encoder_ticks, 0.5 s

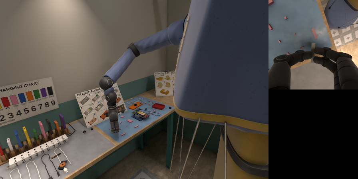R joints 76 36 -112 110 -64 -22 39, 591 -150 54, 1 0 -100, -55 84 0, 1, tips 0 -13 159, 15 11 160, -15 11 160. Torso joints 918. Base. Camera 155 649 676, 30 -89 -33, -95 -30 -5
2909,2455,772,3304,1314,1800,2490,1,0,-13,159,15,11,160,-15,11,160,918,0,0,2048

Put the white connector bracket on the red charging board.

2923,2607,729,3404,1345,1769,2285,0,0,-10,157,15,8,159,-15,8,159,918,0,0,2048
